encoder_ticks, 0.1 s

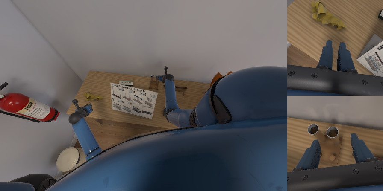R joints 25 14 78 14 -49 159, 638 -431 967, 69 -12 -71, -17 -99 0, 66. L joints 13 -5 109 14 -61 160, 552 276 1012, 70 -6 -71, -8 -100 0, 16. Torso joints 830. Base. Camera 95 -24 1739, 46 -18 -87, -37 -93 0
2335,2209,2937,2211,1486,3859,66,2197,1989,3292,2208,1349,3872,16,830,0,0,2048

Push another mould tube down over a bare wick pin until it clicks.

2338,2205,2945,2214,1483,3857,66,2197,1985,3299,2208,1349,3872,16,830,5,0,2054
